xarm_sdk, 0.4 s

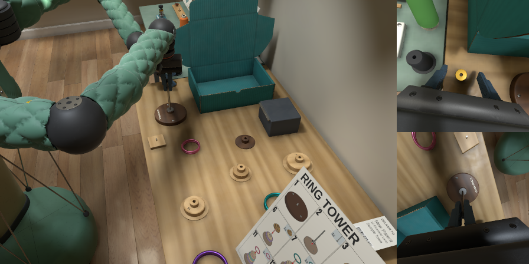R 659 263 133, 0 0 -100, -97 -22 0, 7. L 619 463 35, 57 15 -81, 26 -97 0, 70. Base. Camera 963 -679 816, -15 72 -68, 98 18 -2
right.set_servo_cartesian([658.8, 263.1, 133.3, 180.0, 0.0, -77.1])
right.set_gripper_position(56)
left.set_servo_cartesian([619.2, 463.1, 35.3, 180.0, -35.8, 15.0])
left.set_gripper_position(541)
base.move(0.0, 0.0, 0.0)

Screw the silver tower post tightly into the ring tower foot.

right.set_servo_cartesian([658.6, 263.2, 130.7, 179.9, 0.0, -41.1])
right.set_gripper_position(141)
left.set_servo_cartesian([619.0, 463.0, 35.3, 179.9, -35.9, 15.0])
base.move(-0.1, 0.0, 0.0)
